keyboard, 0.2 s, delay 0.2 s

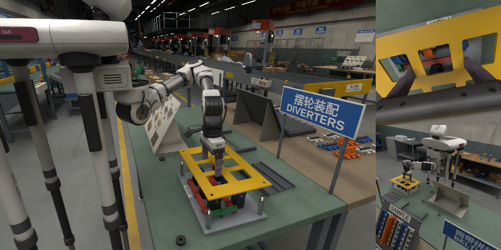R 82 411 654, 1 100 0, -31 0 95, 102. Base. Camera 534, 0 36 93, 100 1 0

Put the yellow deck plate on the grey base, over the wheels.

> f6 s1 x10
